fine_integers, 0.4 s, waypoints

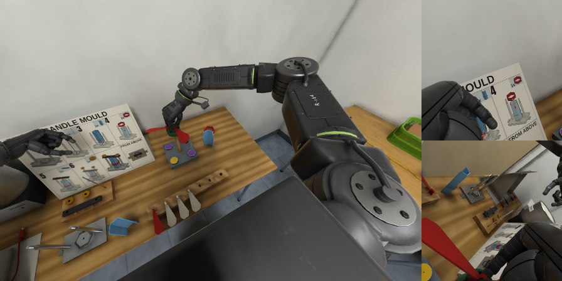R 529 -79 226, 13 11 -98, -21 97 8, 0, tips 13 32 104, 14 46 106, 6 37 55, -9 35 49, -18 35 44. L 536 242 293, -6 -57 -82, -98 21 -7, 16, tips 13 -19 105, 13 -60 106, 5 -36 62, -9 -33 56, -18 -33 50. Base. Head -27 54. Camera 120 -34 654, 52 -27 -81, -46 -89 0
52897,-7944,22577,-3111,29772,1510,0,1282,3203,10416,1360,4553,10571,559,3714,5543,-862,3523,4860,-1843,3472,4421,53608,24250,29306,16424,-20801,5971,1628,1305,-1931,10467,1279,-6008,10562,517,-3629,6236,-857,-3343,5580,-1837,-3252,5045,0,0,0,-4796,9346

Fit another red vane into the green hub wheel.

52784,-7414,22503,927,29827,1206,0,1440,3832,10212,1537,3782,10320,554,3708,5579,-883,3459,4905,-1817,3482,4404,53620,24327,29283,16426,-20804,5970,1612,1372,-1883,10468,1237,-5899,10560,479,-3621,6205,-861,-3339,5573,-1816,-3247,5047,-1,15,2,-4793,9345
